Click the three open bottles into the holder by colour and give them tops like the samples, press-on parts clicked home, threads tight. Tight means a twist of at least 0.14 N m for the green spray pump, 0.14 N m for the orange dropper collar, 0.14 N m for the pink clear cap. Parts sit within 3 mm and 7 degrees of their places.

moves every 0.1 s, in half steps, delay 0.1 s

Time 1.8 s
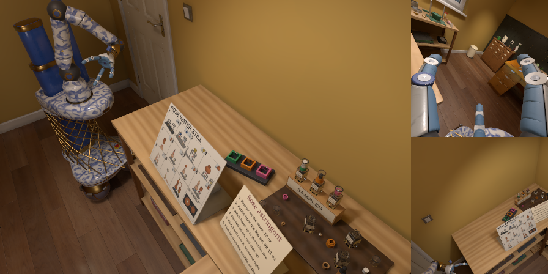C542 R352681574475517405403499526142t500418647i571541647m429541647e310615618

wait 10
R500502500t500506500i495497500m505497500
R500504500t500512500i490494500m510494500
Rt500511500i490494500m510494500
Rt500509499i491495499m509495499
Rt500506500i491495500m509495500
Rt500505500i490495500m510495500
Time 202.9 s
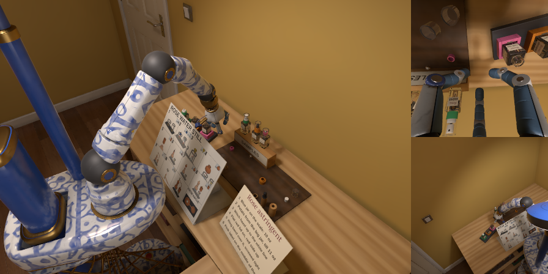C542 R508715501520595524476481595042t500471647i525514646m475515646e465601433

R535518469472432498500
R534522471472432502500
R534526475474432504500
R530530479476432506500
R526536482478432508500
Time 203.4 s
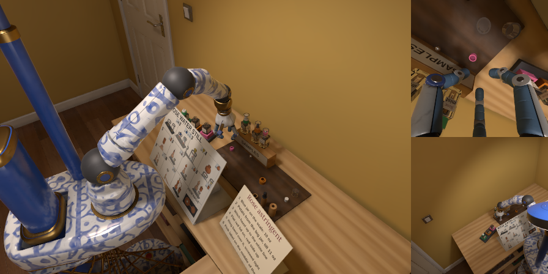C542 R517721493509599510424500565042t500471647i525514646m475515646e479613429

R518540486482440510500
R512546492488456508500
R506536496494474504500
R502518498
hold
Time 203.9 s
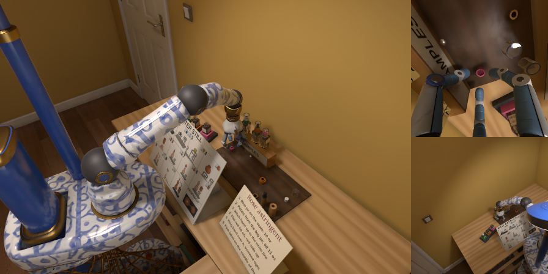C542 R521731490500600500405500530042t500471647i525514646m475515646e484625431

hold
hold
hold
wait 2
R498510498t500505500i496498500m504498500
R496520496498500502500
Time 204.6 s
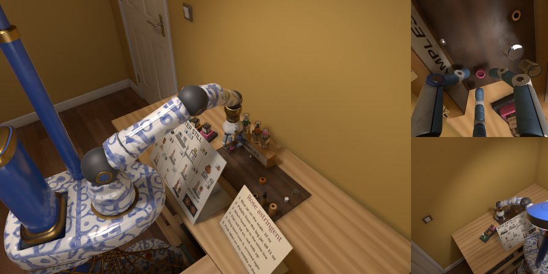C542 R520731490500600500405500530041t500472647i524514646m475515646e484625431

R496522496t500505500i496498500m504498500
R498518500500500500500t500505500i496498500m504497500
R500512500t500505500i496498500m504497500
R500508500t500505500i496498500m504497500
R500504500t500505500i496497500m504498500
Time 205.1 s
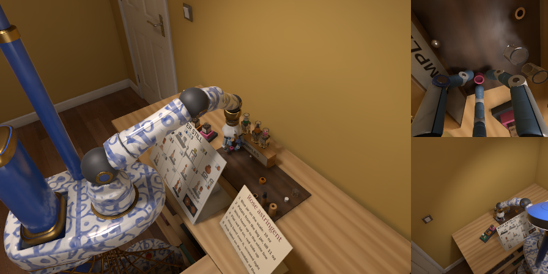C542 R520736490500600499405500530026t500480647i518511646m481511647e485628431

Rt500505500i496497500m504498500
Rt500505500i496497500m504498500
Rt500505500i496498500m504498500
Rt500501500i499500500m504497500
Rt500505497i493496496m507496496
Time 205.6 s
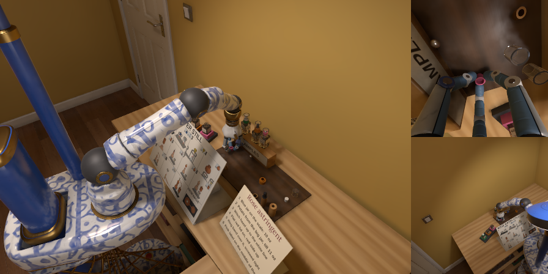C542 R520736490500600499405500530017t500485647i515509647m485509647e485628432

Rt500511494i486492492m513492492
Rt500516492i481489488m518490488
Rt500515492
hold
hold
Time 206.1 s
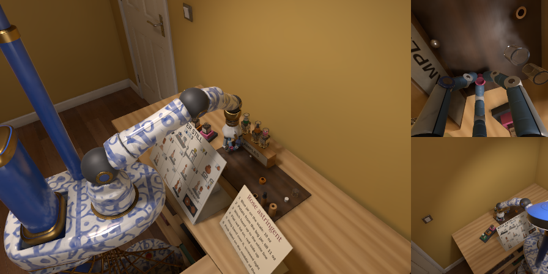C542 R520736490500600499405500530013t500487646i514508646m487508646e485628432

R498472500504498496500
R492442504512496488500
R476420516526492474500
R457414531535488463500
R435418547532486471500
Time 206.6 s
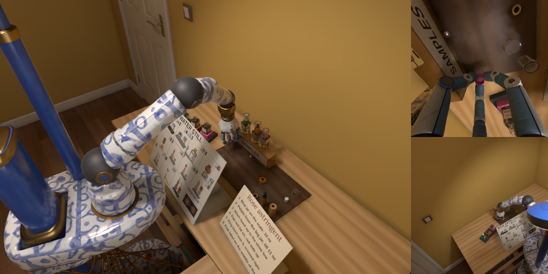C542 R516722494516597516404512526013t500487646i514508646m487508646e477609427

R423430561520484484500
R421446569506482496500
R421458571496482504500
R431474567476484518500
R443490559458486529500
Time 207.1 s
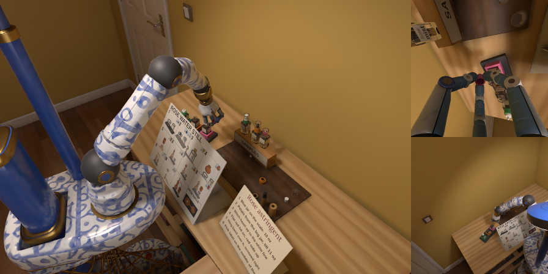C542 R496708511516597520402513512013t500487646i514508646m487508646e467602433

R465512539460488529500
R480526518472492520500
R492522504
R498510500496500504500
R502500498500500500500
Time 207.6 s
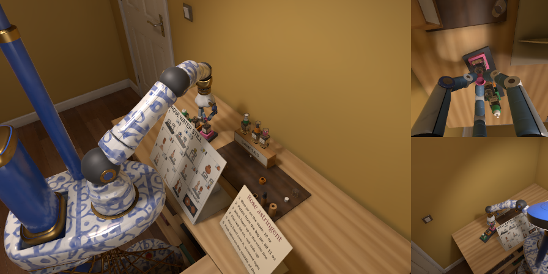C542 R490712515500600499400500505013t500487646i514508646m487508646e470616443

R502500500
hold
hold
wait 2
R502508500498500508500m516489490
R506518502498500514500
